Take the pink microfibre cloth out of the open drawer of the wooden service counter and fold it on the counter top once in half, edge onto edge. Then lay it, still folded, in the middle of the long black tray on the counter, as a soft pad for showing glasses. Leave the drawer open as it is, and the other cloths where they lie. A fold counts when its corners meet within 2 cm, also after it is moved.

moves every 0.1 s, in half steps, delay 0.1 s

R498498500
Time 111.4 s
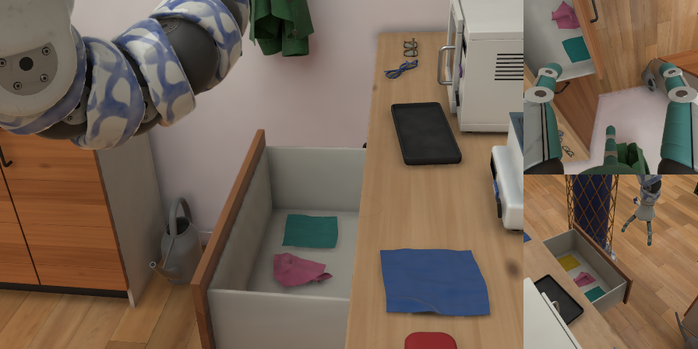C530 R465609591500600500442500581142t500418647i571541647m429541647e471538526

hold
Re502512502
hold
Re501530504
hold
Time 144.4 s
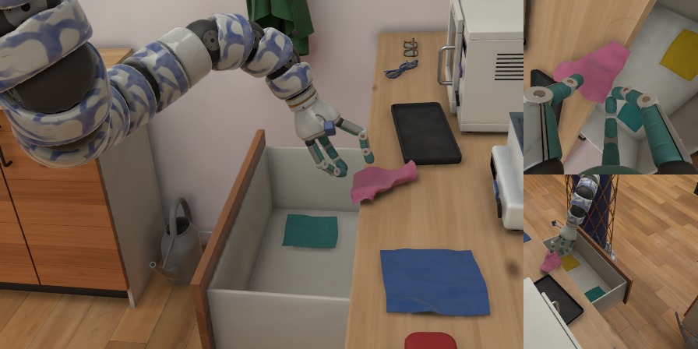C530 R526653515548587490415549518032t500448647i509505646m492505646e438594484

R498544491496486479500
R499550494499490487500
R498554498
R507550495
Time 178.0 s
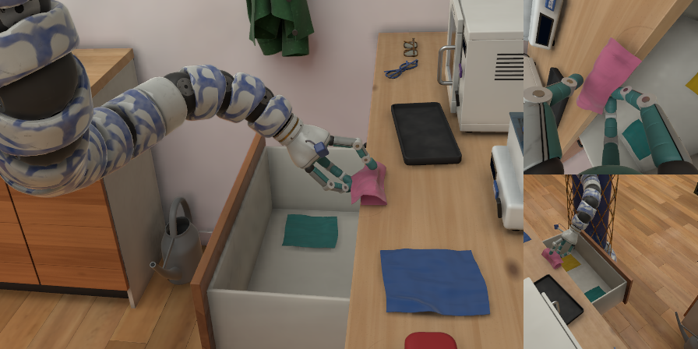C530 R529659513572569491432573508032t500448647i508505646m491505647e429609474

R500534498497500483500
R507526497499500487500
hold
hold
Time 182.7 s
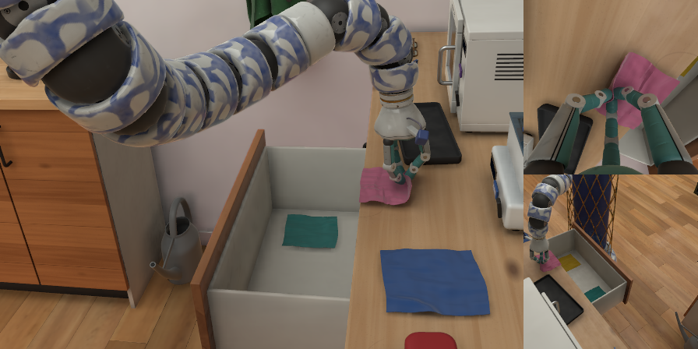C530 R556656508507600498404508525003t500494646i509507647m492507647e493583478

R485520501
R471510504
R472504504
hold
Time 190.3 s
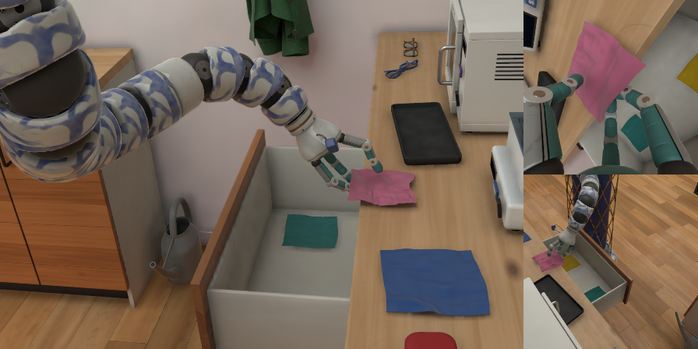C530 R531658513560579489422561513032t500448647i509505647m492505647e436601480

Rt500513503
Rt500513502
Rt500516500
Rt500518499
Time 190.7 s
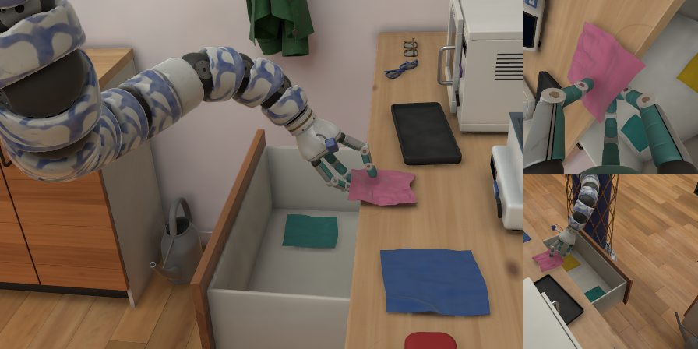C530 R531658513560579489422561513019t500468650i509505647m492505647e436601480

Rt500518497
Rt500519495
Rt500515495
hold
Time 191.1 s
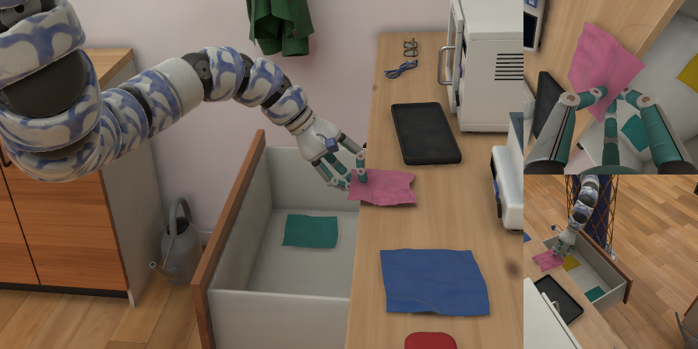C530 R531658513560579489422561513003t500491646i509505647m492505647e436601480

hold
hold
hold
R498480502501500504500
R495458503501500513500
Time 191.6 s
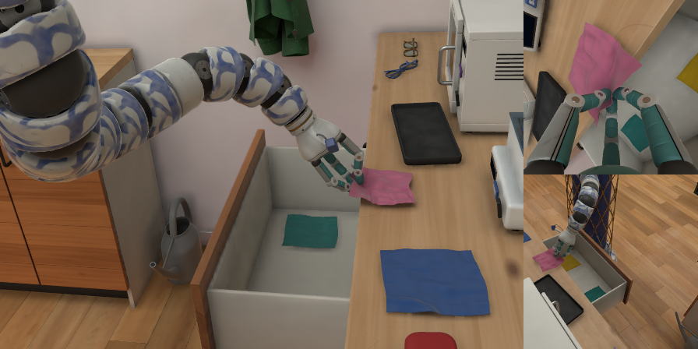C530 R531658513560579489422561513003t500493646i508507647m491507647e436600480

R489424506505502524500
R478398508507502534500
R457388509508502540500
R441390516507502542500e521406545
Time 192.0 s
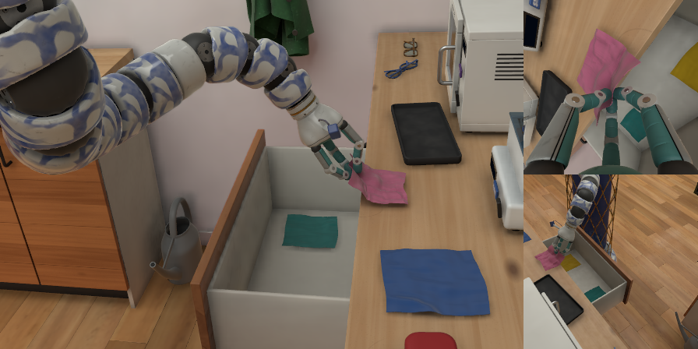C530 R530648514551586491416551515003t500493646i508507647m491507647e438589485

R437408515506502538500e515424536
R442432514504502529500
R461456508502502519500
hold
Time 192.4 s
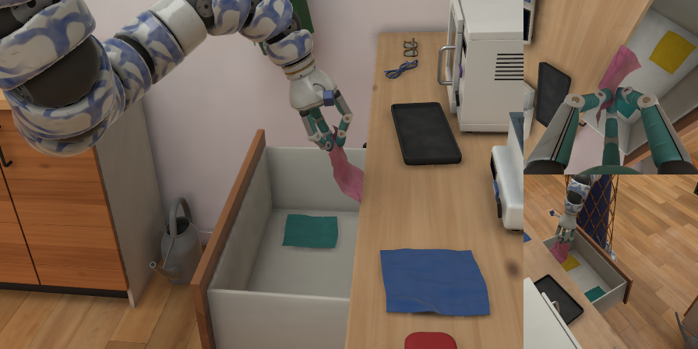C530 R521635516534594494408535518003t500493646i508507647m492507647e439579489

hold
hold
hold
hold
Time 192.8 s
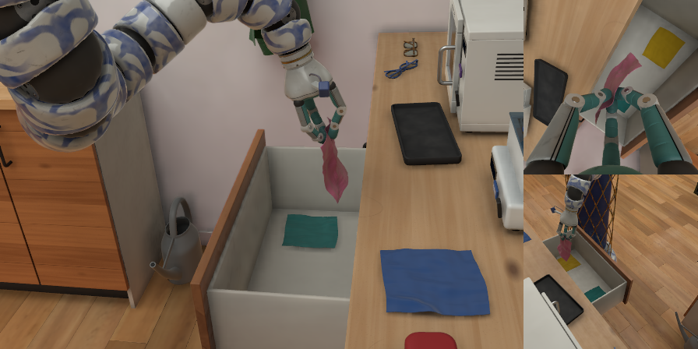C530 R519633516531595494407532518003t500493646i508507647m492507647e440578490

hold
hold
hold
hold
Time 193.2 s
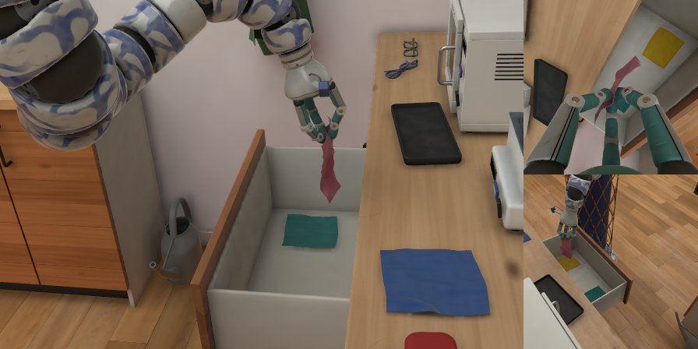C530 R519633516531595494407532518003t500493646i508507647m492507647e440578490

hold
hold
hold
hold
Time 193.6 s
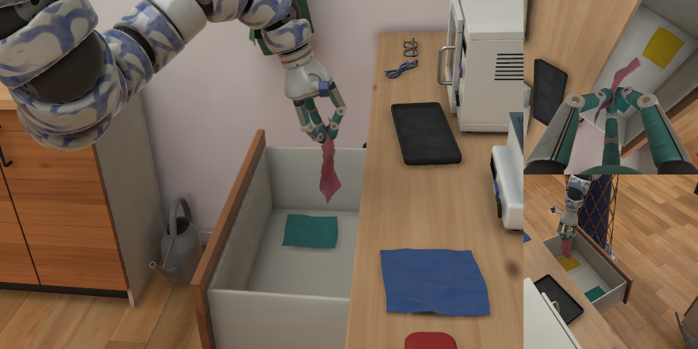C530 R519633516531595494407532518003t500493646i508507647m492507647e440578490

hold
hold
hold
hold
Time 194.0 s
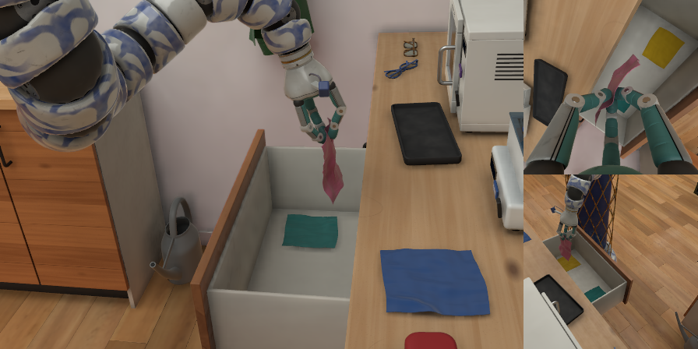C530 R519633516531595494407532518003t500493646i508507647m492507647e440578490

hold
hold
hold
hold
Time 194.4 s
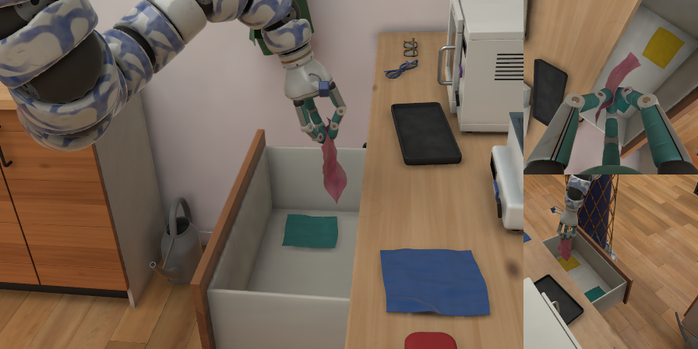C530 R519633516531595494407532518003t500493646i508507647m492507647e440578490

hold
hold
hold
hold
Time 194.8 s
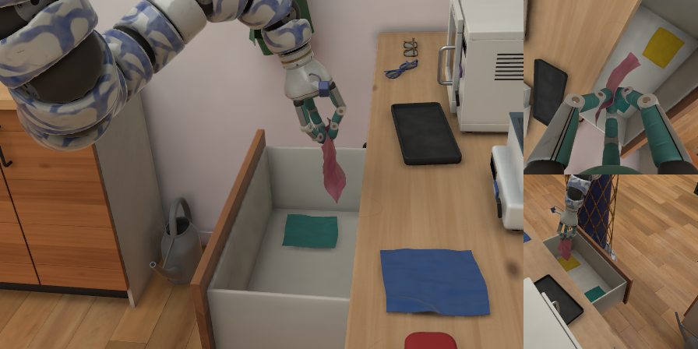C530 R519633516531595494407532518003t500493646i508507647m492507647e440578490

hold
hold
R500514500501498504500
R506534499502498509500
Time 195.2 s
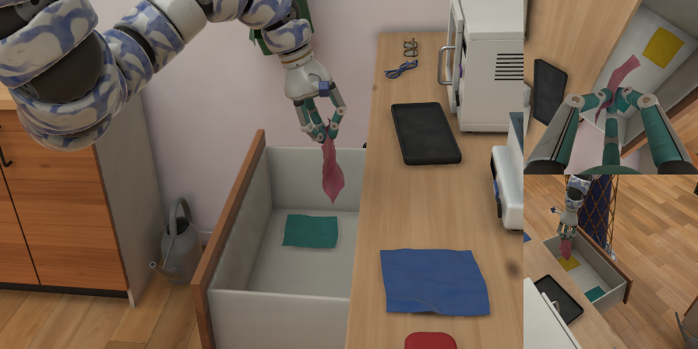C530 R519633516531595494407532518003t500493646i508507647m492507647e440578490

R515566497503500517500
R526588493505500524500
R546590487505500526500
R563580485507500526500
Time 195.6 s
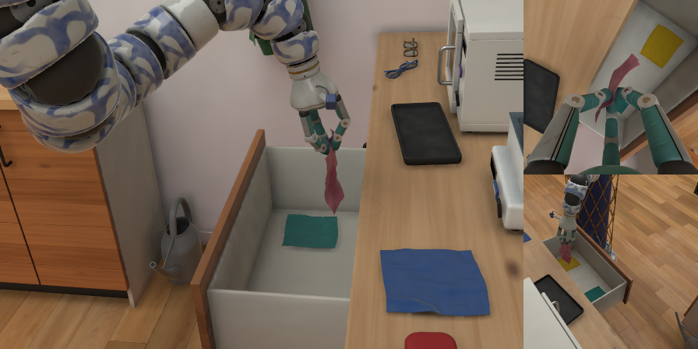C530 R521643516523597495404523518003t500493646i508507647m491507647e449582488

R581558483507500524500
R594538479506500520500
R595524477504500517500
R593514477
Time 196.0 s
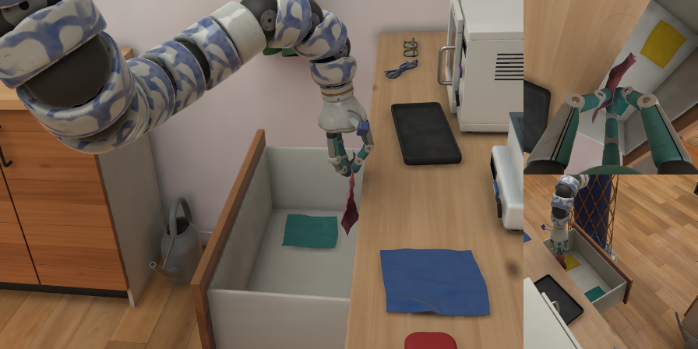C530 R533652514511599497402511518003t500493646i508507647m491507647e469584485

R589508478503500507500
R583504483
R573502485
R558502486
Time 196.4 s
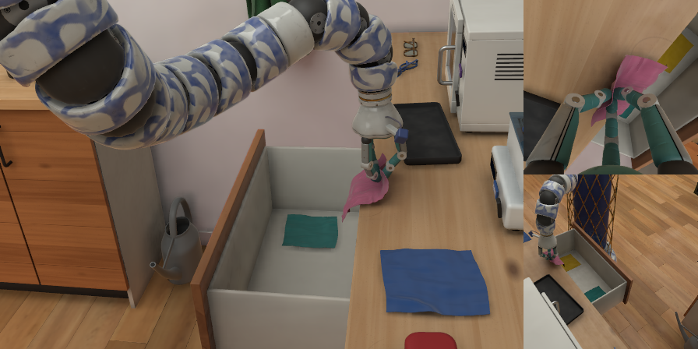C530 R547654511507600498402507518003t500493646i508507647m491507647e485584481

R537500489
hold
hold
hold
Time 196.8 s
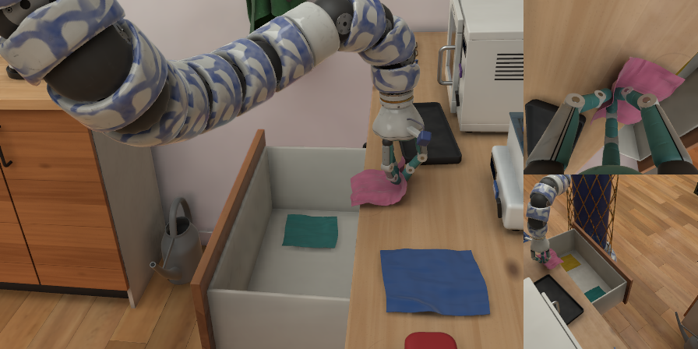C530 R553654509507600498402507518003t500493646i508507647m491507647e490584479

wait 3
R498498502
R497498503
hold
hold
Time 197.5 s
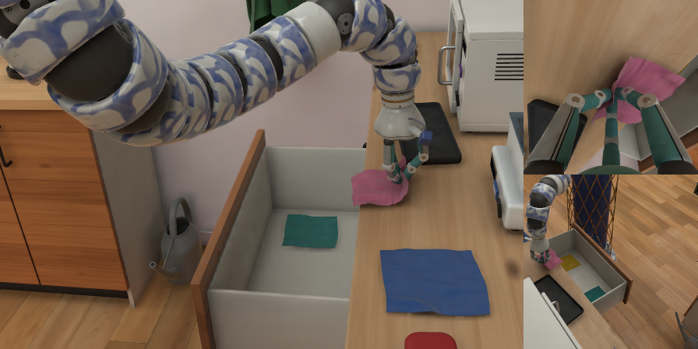C530 R553654510507600499402507518003t500493646i508507647m491507647e490584479

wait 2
R498498500500504500500
R500496498500510500500
R501496496500516500500
R501496496500520500500
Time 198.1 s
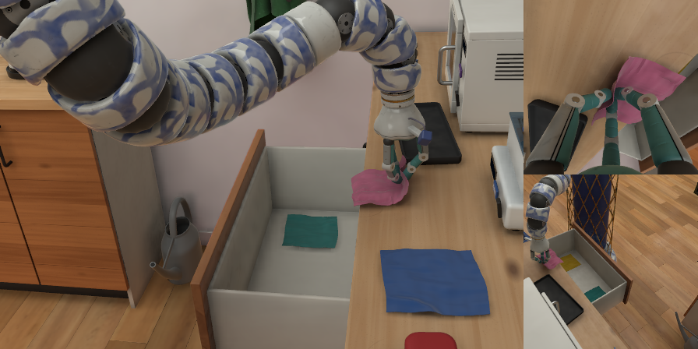C530 R554654510507600498402507521003t500493646i508507647m492507647e491584479

R501498496500520500500
R500498498500518500500
R498498498
hold
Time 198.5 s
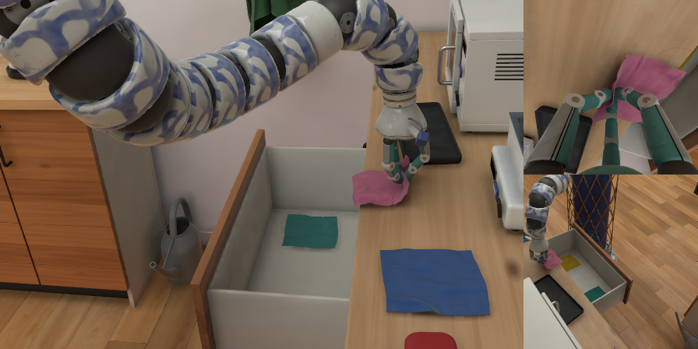C530 R554654509507600498405507530003t500493646i508507647m492507647e491583479

hold
hold
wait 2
R488498499498498491500
R480498500494496478500
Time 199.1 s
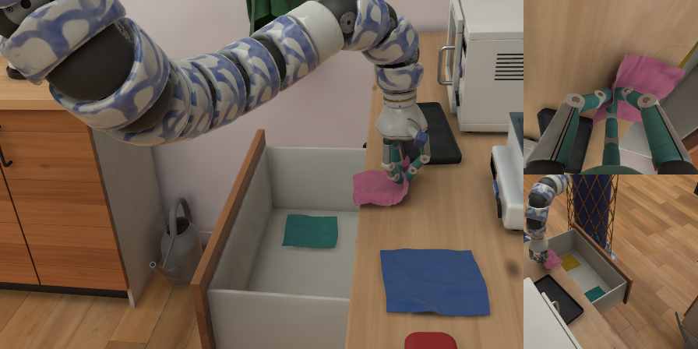C530 R554654509507600498406507532003t500493646i508507647m492507647e491584479

R471494502491492465500e390524528
R469490502487492456500
R467488501486490452500
R467486499486490450500
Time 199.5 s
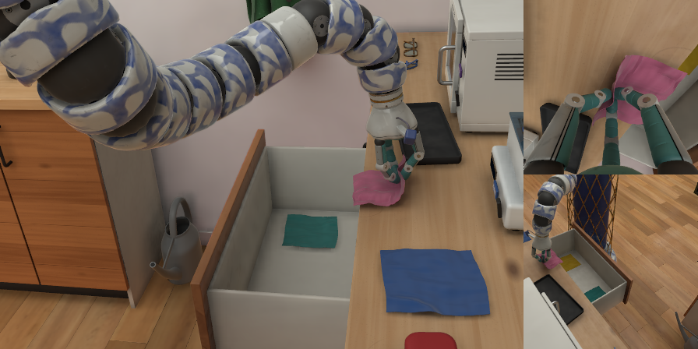C530 R551653509522597494407523528003t500493646i508507647m492507647e474588483

R471482502489490447500
R467486501489492447500
R467488503489492447500
R465488503489492447500
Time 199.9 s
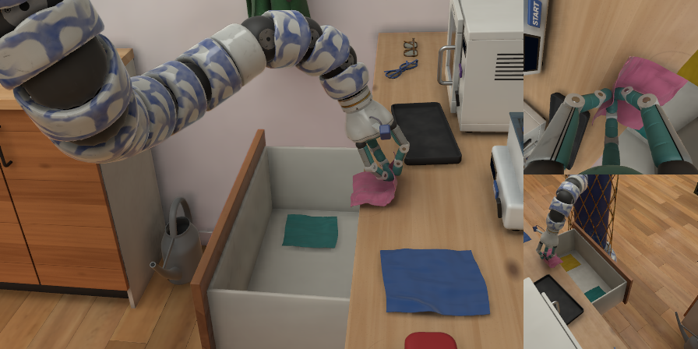C530 R547651509547588491415548522003t500493646i508507647m491507647e454595482

R462492504491492447500
R456498505491492447500
R452502504493492445500
R449506508493492445500
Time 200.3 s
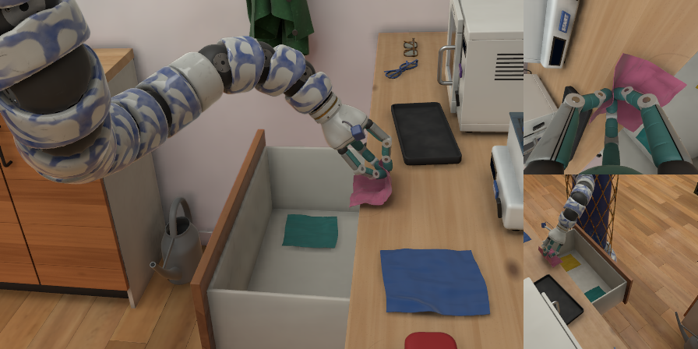C530 R543650509569572489430570516003t500493646i508507647m491507647e439605477

R449514508494494450500
R452520506495498458500
R467516503496500471500
R481508502
